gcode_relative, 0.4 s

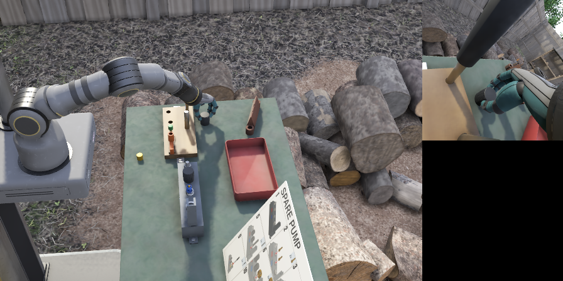R 523 286 34, 0 0 -100, 86 51 0, 26, tips 13 20 104, 20 59 105, 5 58 105. Base. Camera 453 -1074 1194, 5 73 -68, 100 -8 -1

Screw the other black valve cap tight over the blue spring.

G91 G1 X0.0 Y0.0 Z0.0 A0.0 B0.0 C0.0 S10.2
M100 (thumb) 0.2 8.3 -2.3
M100 (index) -0.6 -4.8 -1.0
M100 (middle) 0.3 -3.2 -0.6
